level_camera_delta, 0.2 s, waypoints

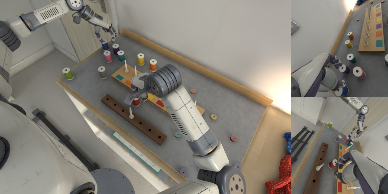R -27 533 367, 0 100 2, -55 -2 83, 13, tips 16 33 124, 24 61 125, 7 61 125, -10 40 66, -21 39 59. L -215 558 759, 2 100 -1, -100 2 -9, 43, tips 15 -18 125, 24 -76 126, 6 -76 125, -10 -41 66, -21 -39 59. Camera 672, -1 82 57, 100 2 0

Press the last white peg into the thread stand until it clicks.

R469503480499496500499t500500500i500501500m500500500r500500500l500500500 L474511539500498502499t500500500i500500500m500500500r500500500l500500500
